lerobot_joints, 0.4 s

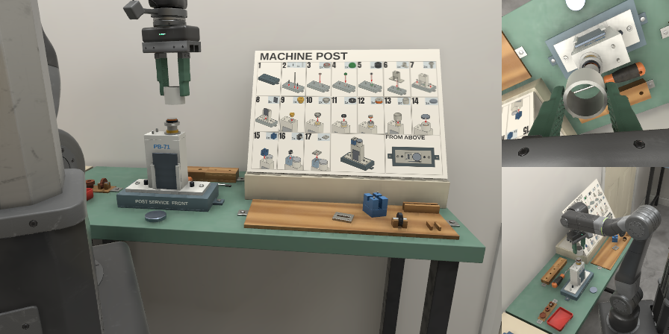R joints 40 4 99 0 77 12, 264 -257 246, 0 0 -100, 78 62 0, 41. Torso joints 384. Camera -490 -96 303, 88 -39 -28, -40 -91 -1
{"j1.pos": 39.8, "j2.pos": 4.1, "j3.pos": 98.6, "j4.pos": -0.3, "j5.pos": 77.3, "j6.pos": 11.6, "grip.pos": 37, "t1.pos": 383.9}

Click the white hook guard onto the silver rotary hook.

{"j1.pos": 38.7, "j2.pos": 4.5, "j3.pos": 100.1, "j4.pos": 0.0, "j5.pos": 75.5, "j6.pos": 12.6, "grip.pos": 30, "t1.pos": 383.9}
